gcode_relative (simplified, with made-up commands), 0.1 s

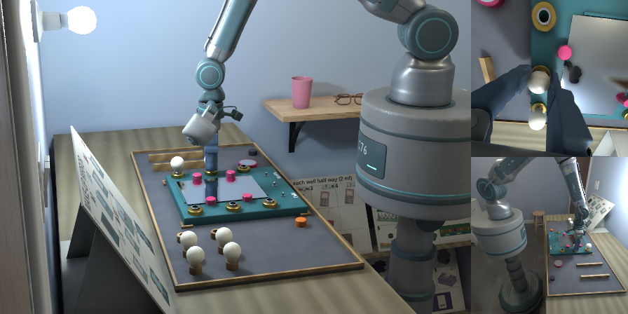R 535 -164 64, -1 0 -100, 23 97 0, 32. Base. Camera 949 1399 663, -28 -90 -34, -96 29 1

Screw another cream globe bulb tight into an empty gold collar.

G91 G1 X3.1 Y-2.1 Z-0.1 A-0.1 B0.0 C-11.3 S29.8
